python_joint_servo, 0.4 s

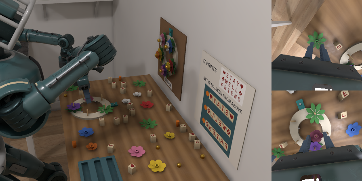R joints 117 -5 -109 102 -75 69 -67, 350 83 77, 17 -4 -99, -24 -97 0, 41. L joints 97 83 -98 127 90 -89 62, 335 341 51, 0 0 -100, 31 -95 0, 22. Torso joints 268. Base. Camera 28 -1060 753, 39 79 -48, 90 -43 1
right.servo_j([2.050, -0.079, -1.910, 1.775, -1.310, 1.203, -1.162])
right.gripper.move(0.041)
left.servo_j([1.689, 1.454, -1.712, 2.221, 1.570, -1.548, 1.083])
left.gripper.move(0.022)
torso.move(0.268)
base.move(0.000, 0.000, 0.000)

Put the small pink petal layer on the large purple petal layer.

right.servo_j([2.076, -0.224, -1.856, 1.785, -1.291, 1.189, -1.068])
right.gripper.move(0.038)
left.servo_j([1.689, 1.453, -1.712, 2.220, 1.569, -1.547, 1.084])
